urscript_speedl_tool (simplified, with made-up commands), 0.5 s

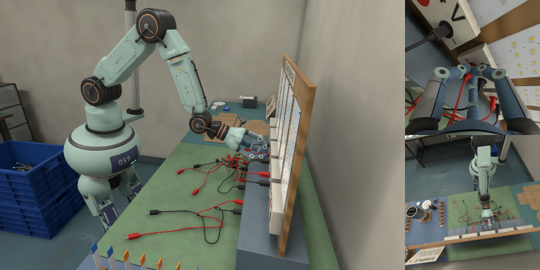R 217 384 720, 90 38 -23, -3 -46 -89, 3, tips 0 -12 146, 2 2 141, -10 8 145. Base. Camera 556, 0 40 92, 100 1 0

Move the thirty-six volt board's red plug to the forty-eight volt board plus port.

speedl(in_tool([0.001, 0.001, 0.003, 0.00, 0.00, 0.00]), a=5)
rq_move(243)
set_thumb([0.002, -0.054, 0.030])
set_index([0.041, 0.026, 0.031])
set_middle([-0.058, 0.038, 0.045])
set_base([-0.001, 0.000, 0.000])
